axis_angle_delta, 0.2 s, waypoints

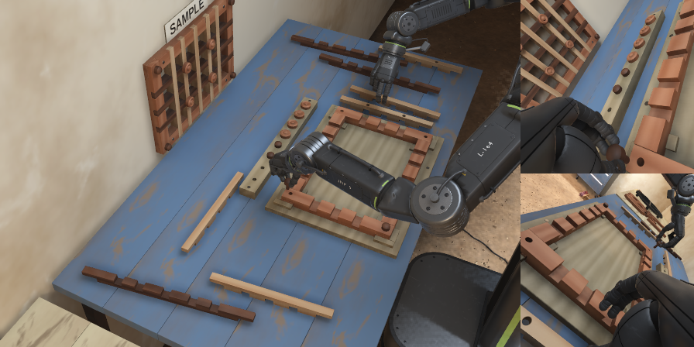R 426 -130 87, 0 0 -100, 3 100 0, 39, tips 12 14 105, 20 65 105, 5 65 105, -8 34 56, -18 33 50. L 534 304 89, 1 0 -100, -83 55 -1, 13, tips 13 -26 104, 20 -52 105, 5 -51 105, -8 -35 48, -18 -34 43. Base. Camera 173 1231 1102, 30 -64 -71, -90 -44 1

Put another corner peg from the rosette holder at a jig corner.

right position: 0.1 0.0 0.0; gripper: 3.9; thumb: 0.0 0.0 0.0; index: 0.0 0.0 0.0; middle: 0.0 0.0 0.0; ring: 0.0 0.0 0.0; little: 0.0 0.0 0.0
left position: -0.3 0.0 -1.0; rotation: -0.32 0.68 -0.66 0.8; gripper: 0.0; thumb: 0.1 -1.1 -0.3; index: -0.1 0.6 -0.2; middle: 0.0 0.5 -0.2; ring: 0.0 -0.1 -0.1; little: 0.1 0.1 0.0
base: 0.0 0.0 0.0
